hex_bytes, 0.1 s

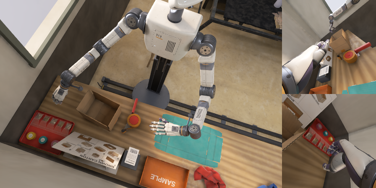R -489 1235 457, -29 95 13, -42 0 -91, 46, tips 15 16 124, 21 77 125, 4 77 125, -13 78 122, -28 80 109. L 219 1191 241, -42 91 7, 89 42 -15, 28, tips 58 -102 74, 27 -143 97, 4 -148 108, -17 -143 99, -39 -119 90. Base. Camera 2241, 6 92 38, 100 -6 0

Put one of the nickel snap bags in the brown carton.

8008008008008008008368017EC8008008188068008117FD7FF7F4806800800800800800800800800800AFB7F07FB801800800800800800800800800800800800800800800800
